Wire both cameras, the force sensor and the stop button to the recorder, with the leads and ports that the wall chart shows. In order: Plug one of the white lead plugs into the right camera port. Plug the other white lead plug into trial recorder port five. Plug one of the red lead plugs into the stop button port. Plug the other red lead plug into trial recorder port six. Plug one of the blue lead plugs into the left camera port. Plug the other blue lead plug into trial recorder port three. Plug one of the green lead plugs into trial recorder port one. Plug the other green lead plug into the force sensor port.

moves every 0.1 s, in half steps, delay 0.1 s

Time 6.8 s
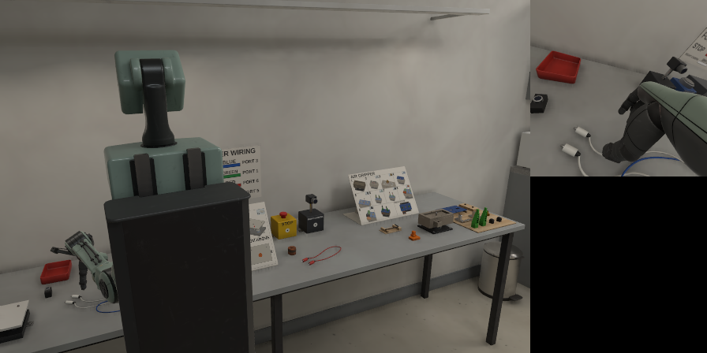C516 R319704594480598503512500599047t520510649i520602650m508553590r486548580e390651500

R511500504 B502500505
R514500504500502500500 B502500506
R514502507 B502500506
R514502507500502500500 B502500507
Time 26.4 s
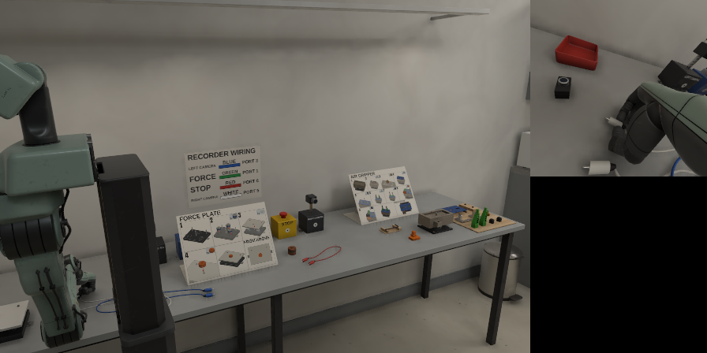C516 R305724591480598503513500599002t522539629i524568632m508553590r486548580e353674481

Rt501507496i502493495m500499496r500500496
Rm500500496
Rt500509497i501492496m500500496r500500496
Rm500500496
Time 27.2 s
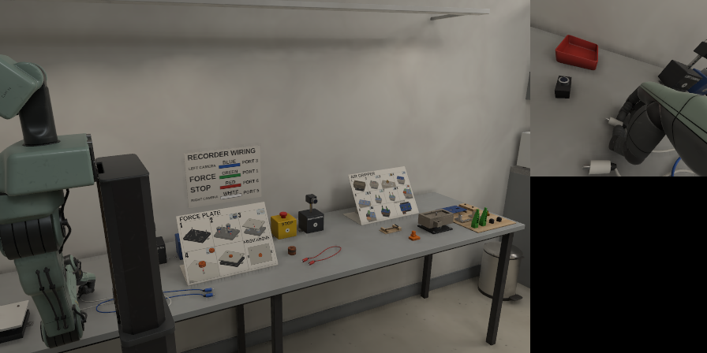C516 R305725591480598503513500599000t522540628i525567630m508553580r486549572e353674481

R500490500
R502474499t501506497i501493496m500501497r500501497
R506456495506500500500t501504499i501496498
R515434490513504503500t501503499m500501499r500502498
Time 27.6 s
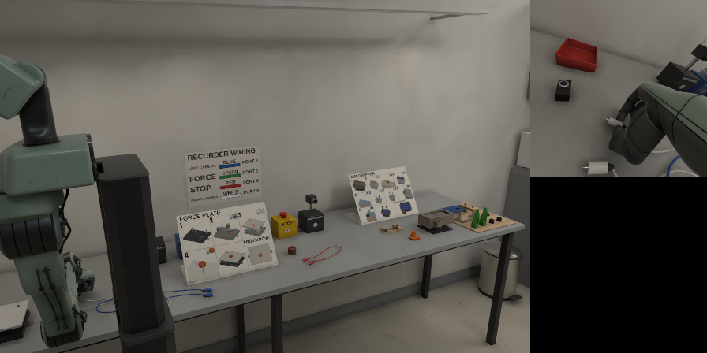C516 R305721591480598503513499599001t522540628i525567631m508553576r486550569e353674481

R523416484518508503500
R530402477525510505500t501505498i500495497r500501500
R535394473529512507500t501506498i500494497
R538386471531514508500t501507497i501493496
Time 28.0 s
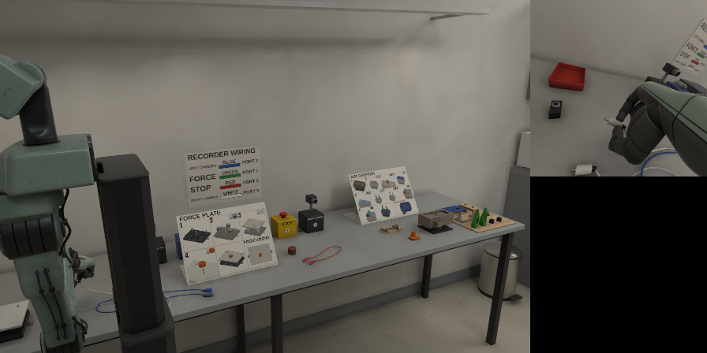C516 R310701588478595521519484597001t522539628i525567631m508554576r486552567e357678473

R541382471533514509500t501508497
R539382472533514509500i501492496
R538382473533514509500t502510497i502491496
R538382473533514509500
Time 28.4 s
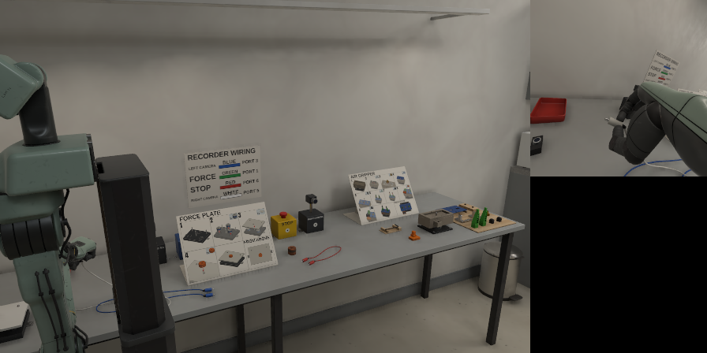C516 R319675582475585546531462587001t522540628i525566631m508554576r486552568e361681463

R536380475532514510500
R536380478533516511500
R536380480533516511500
R534380482533514511500
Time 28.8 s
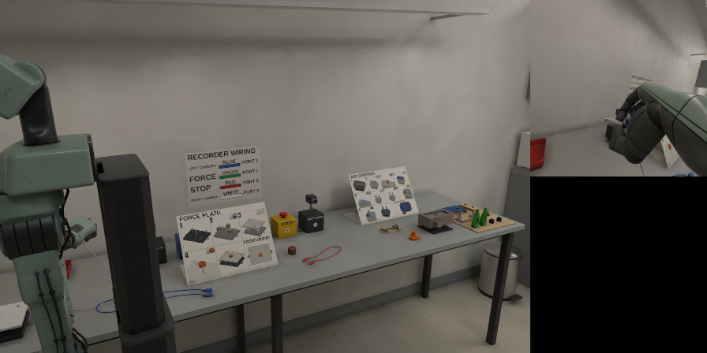C516 R328644577476567570545444569001t522540629i526566631m508554576r486552568e363682459

R531380484534512513500
R530378486533512514500
R528378487533514514500
R527378488534512516500
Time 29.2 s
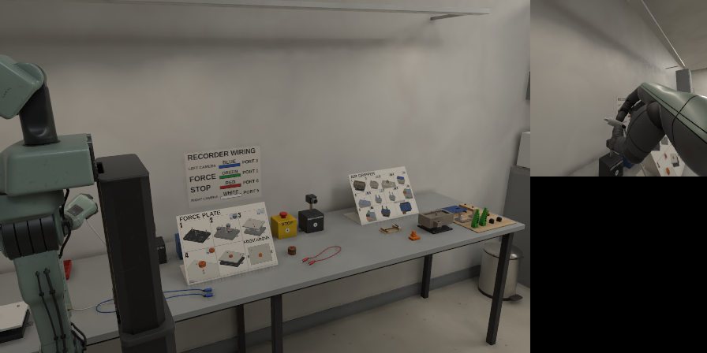C516 R334620575477548585556435552001t522540629i526566631m508554576r486552568e361682461

R525378489533512517500
R525378492533510517500
R522378492531508518500
R522378492531508518500
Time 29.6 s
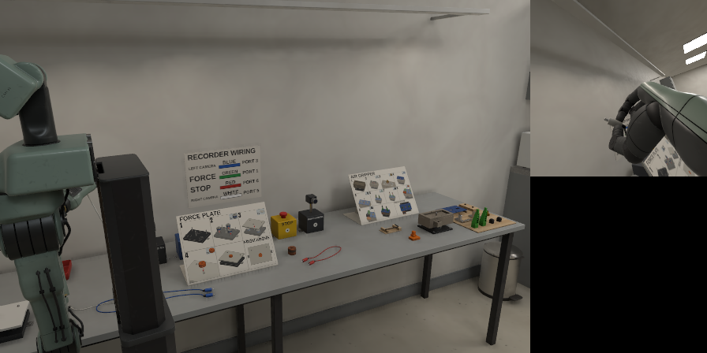C516 R340592573480523595567433531001t522540629i526566631m508554576r486552568e356678471

R519384492528506518500t501506497i500493496
R513426494517504511500t502507497
R506472498t502506497
R502496499503500500500t502507497
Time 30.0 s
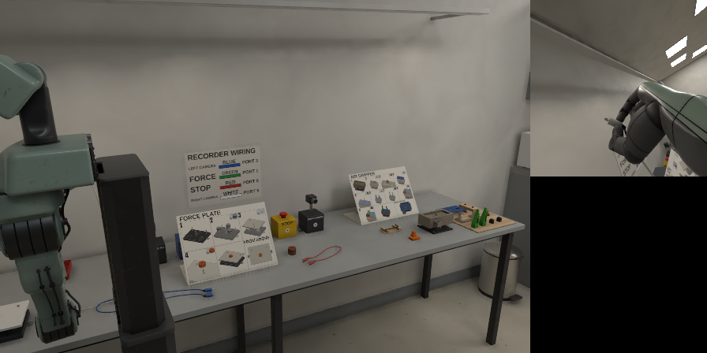C516 R343572572482506598575436518001t522540629i525566631m508554576r486552568e348672484

hold
hold
hold
R507450496512500508500
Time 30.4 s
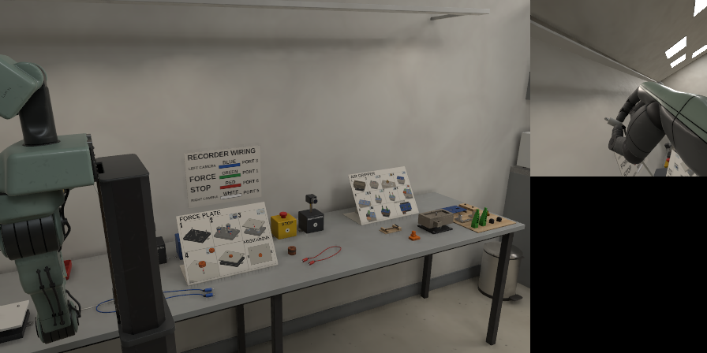C516 R343572572482505598575436517001t523540629i525566631m508554576r486552568e349672484

R515396490523500518500
R517376489525498521500
R517378489525496521500t501508497i501492496
R515388487521494519500t501509496
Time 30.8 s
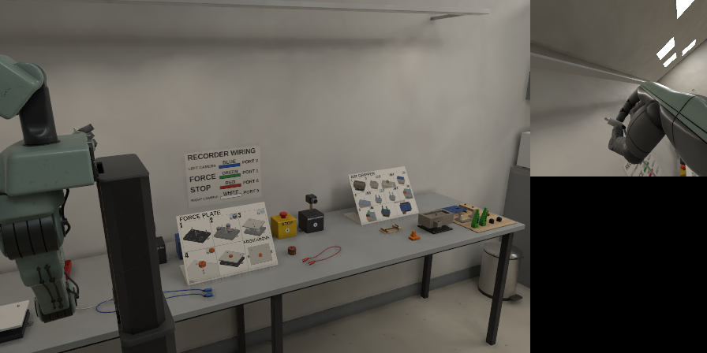C516 R346549570481488597582444509001t523540629i525566631m508554576r486552568e343664495

R512400487519494516500i502491495
R511416488516494513500t502510496
R508432491515494511500
R506448492512496508500
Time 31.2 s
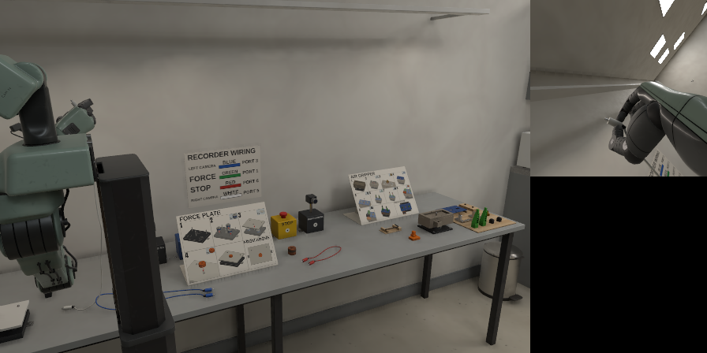C516 R349528567479473594588453506001t522540629i525566631m508554576r486552568e337649510

R506454492508496506500
R506456492508496506500
R505456493508496506500
R505458493508496506500
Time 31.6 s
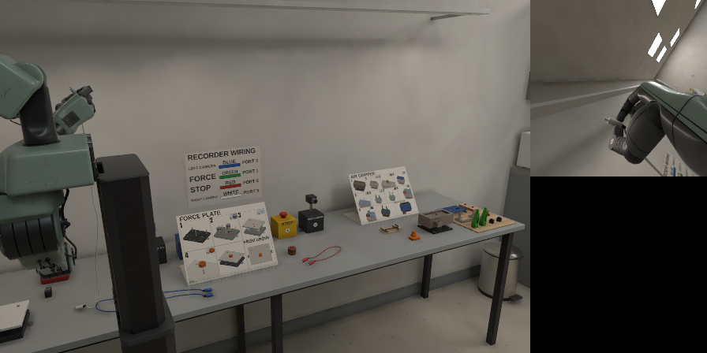C516 R350518566478466591590457506001t522540629i525566631m508554576r486552568e335641516

R506458492508494506500
R506456492508494506500
R508456494507496505500
R506456492507496505500
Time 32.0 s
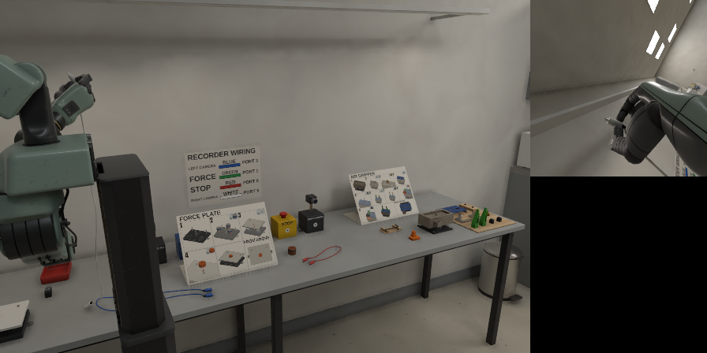C516 R351506564476459588592461507001t522540629i525566631m508554576r486552568e334631522

R505456491508494506500
R505450491508492506500
R508444491508492506500
R511440488511492507500
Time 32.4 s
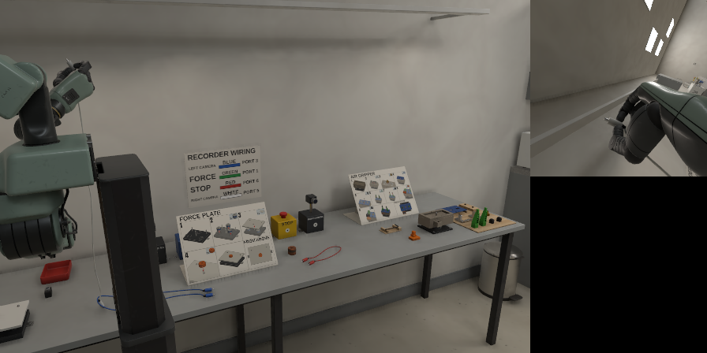C516 R352497562474453584593465510001t522540629i525566631m508554576r486552568e334624526

R511440488511492507500
R507450489507492505500
R504464492505494503500
R502482496
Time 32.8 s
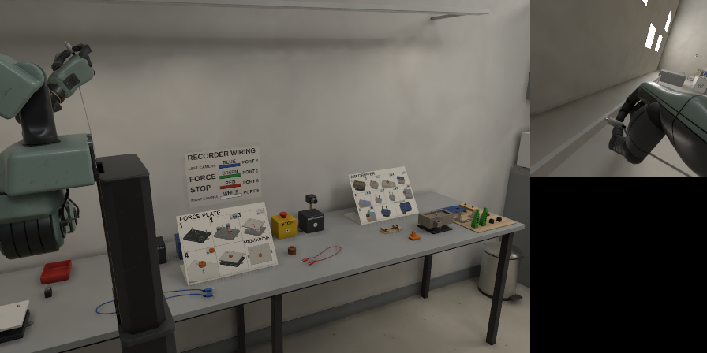C516 R354485560471447580594468513001t522540629i525566631m508554576r486552568e335613531

R502494499501500502500
hold
hold
hold
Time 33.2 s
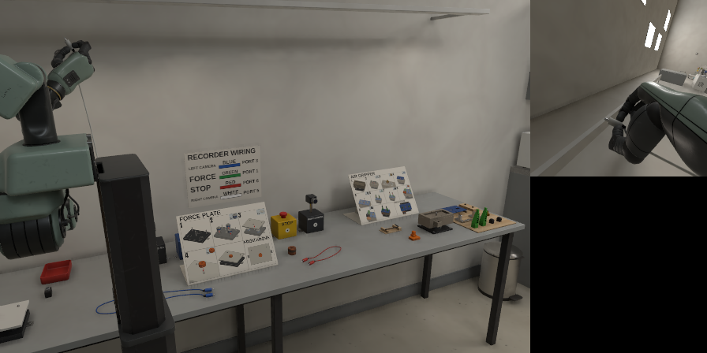C516 R354483560471446579594469513001t522540629i525566631m508554576r486552568e335611532

hold
hold
hold
hold
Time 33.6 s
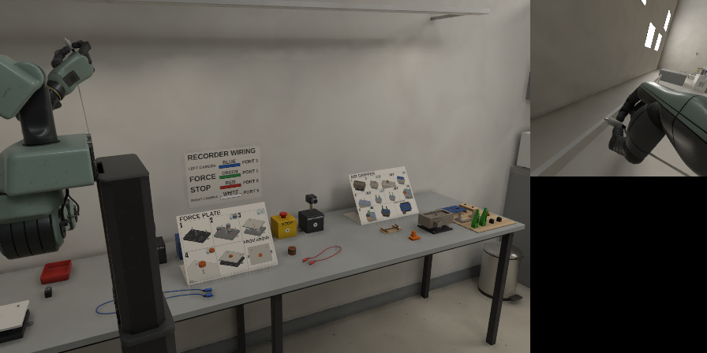C516 R354483560471446579594469513001t522540629i525566631m508554576r486552568e335611532

hold
hold
hold
hold
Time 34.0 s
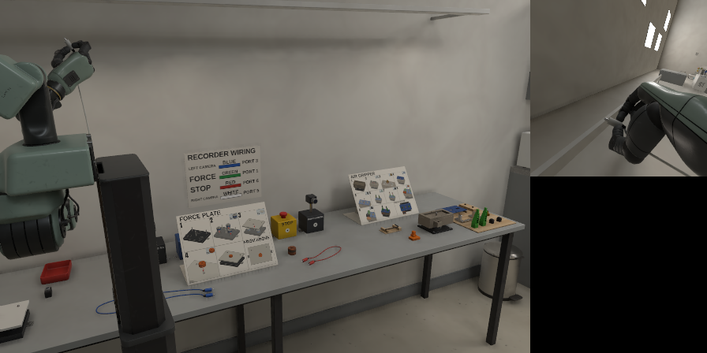C516 R354483560471446579594469513001t522540629i525566631m508554576r486552568e335611532

hold
hold
hold
hold
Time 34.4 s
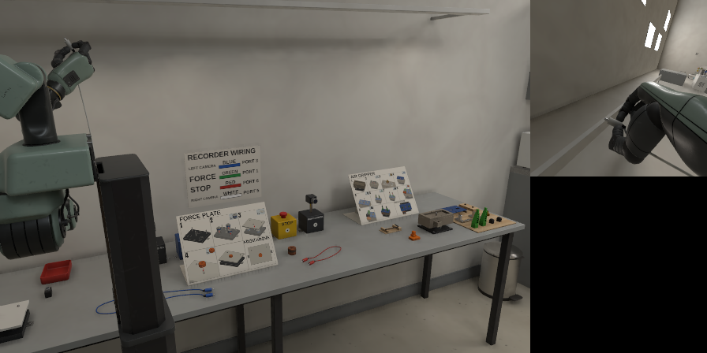C516 R354483560471446579594469513001t522540629i525566631m508554576r486552568e335611532

hold
hold
hold
hold
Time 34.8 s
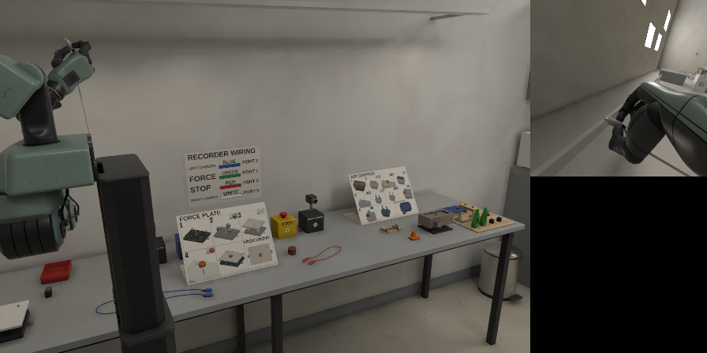C516 R354483560471446579594469513001t522540629i525566631m508554576r486552568e335611532

hold
hold
hold
B499500500
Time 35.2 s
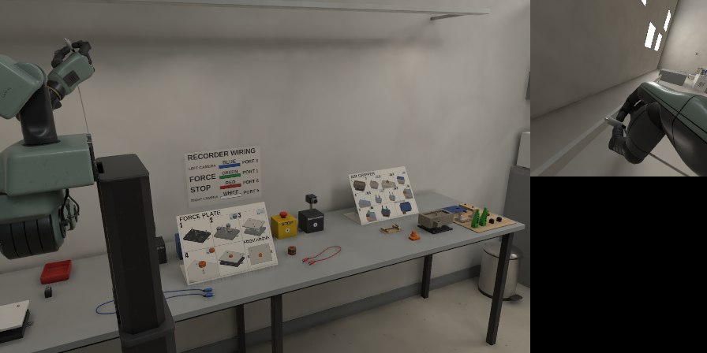C516 R354483560471446579594469513001t522540629i525566631m508554576r486552568e335611532

B495500500
B490500500
B484500500
B479500500
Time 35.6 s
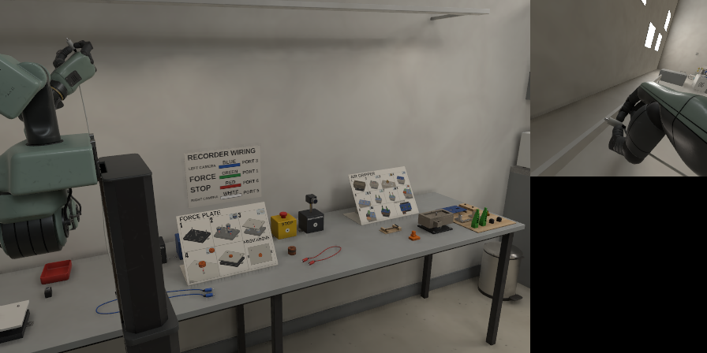C516 R357483561471446579594469513001t522540629i525566631m508554576r486552568e339611533

B474500500
B469500500
B465500500
B460500500
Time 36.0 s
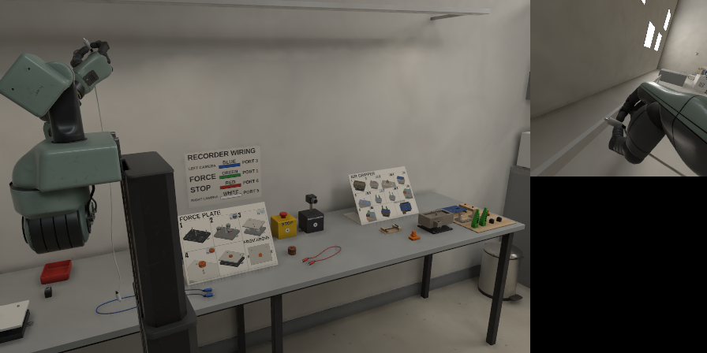C516 R367483566471446579594469513001t522540629i525566631m508554576r486552568e347611537

B456500500
B452500500
B448500500
B445500500
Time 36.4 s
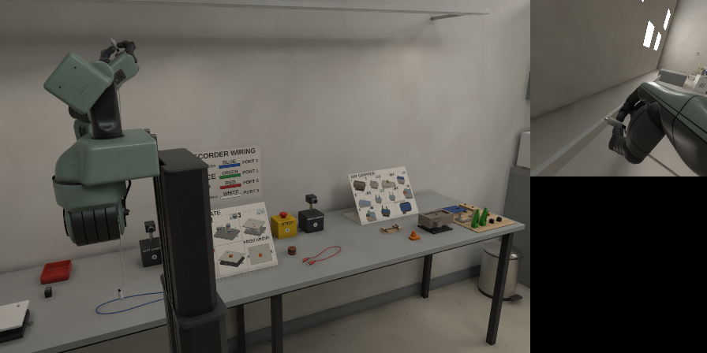C516 R386483574471446579594469513001t522540629i525566631m508554576r486552568e364611545

B443500499
B440500499
B438500500
B437500500
